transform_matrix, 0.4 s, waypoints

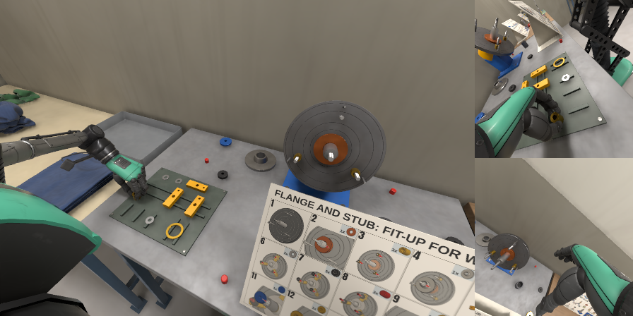R 473 -151 594, 0 0 -100, 100 0 0, 96, tips 15 -12 123, 21 106 124, 4 106 125, -13 107 122, -28 104 102. L 339 547 25, -8 -2 -100, -17 98 -1, 14, tips 15 -32 124, 24 -60 126, 6 -62 125, -10 -40 64, -21 -39 58. Base. Head 26 39. Camera 90 37 563, 68 33 -65, 43 -90 -1
right matrix: 0.000 1.000 -0.001 0.473 1.000 0.000 0.000 -0.151 0.000 -0.001 -1.000 0.594; gripper: 0.096; thumb: 0.015 -0.012 0.123; index: 0.021 0.106 0.124; middle: 0.004 0.106 0.125; ring: -0.013 0.107 0.122; little: -0.028 0.104 0.102
left matrix: -0.981 -0.175 -0.081 0.339 -0.173 0.985 -0.023 0.547 0.084 -0.008 -0.996 0.025; gripper: 0.014; thumb: 0.015 -0.032 0.124; index: 0.024 -0.060 0.126; middle: 0.006 -0.062 0.125; ring: -0.010 -0.040 0.064; little: -0.021 -0.039 0.058
base: 0.000 0.000 0.000
head: 0.447 0.684

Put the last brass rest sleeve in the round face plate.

right matrix: 0.000 1.000 -0.001 0.473 1.000 0.000 0.001 -0.151 0.001 -0.001 -1.000 0.594
left matrix: -0.991 -0.130 0.001 0.356 -0.130 0.991 0.020 0.500 -0.003 0.019 -1.000 0.069; gripper: 0.000; thumb: 0.016 -0.049 0.119; index: 0.022 -0.051 0.123; middle: 0.006 -0.053 0.121; ring: -0.010 -0.040 0.059; little: -0.020 -0.039 0.055
